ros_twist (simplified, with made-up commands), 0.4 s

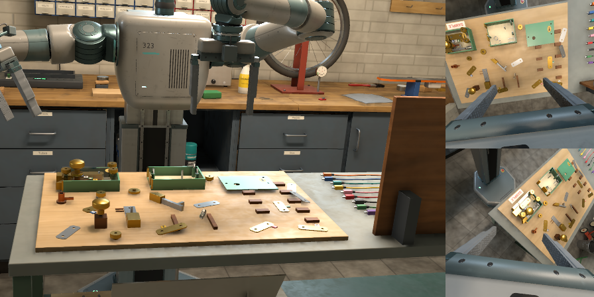R 449 -416 1094, 3 42 -91, 79 54 28, 128. L 641 61 1158, 0 0 -100, 0 100 0, 128. Base. Camera 2021 -291 1481, -93 24 -28, 23 97 7

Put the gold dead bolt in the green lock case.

right_twist: {linear: {x: 0.069, y: 0.112, z: 0.010}, angular: {x: -0.01, y: 0.20, z: -0.18}}
right_gripper: {position: 0.128}
left_twist: {linear: {x: 0.000, y: 0.000, z: 0.000}, angular: {x: 0.00, y: 0.00, z: 0.00}}
left_gripper: {position: 0.128}
cmd_vel: {linear: {x: 0.000, y: 0.000}, angular: {z: 0.000}}
